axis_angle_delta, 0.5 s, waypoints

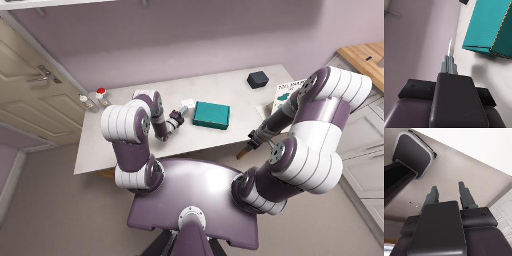R 314 -274 139, 1 -1 -100, 79 -62 1, 52. L 492 121 161, 91 -40 -11, -15 -8 -98, 0. Base. Camera 6 9 847, 46 7 -88, 14 -99 0

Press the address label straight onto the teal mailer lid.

right position: 0.0 0.0 0.0; rotation: 0.94 -0.33 -0.10 0.1
left position: 0.0 -16.2 -0.7; rotation: 0.06 0.06 -1.00 23.6; gripper: 0.0
base: 0.0 0.0 0.0
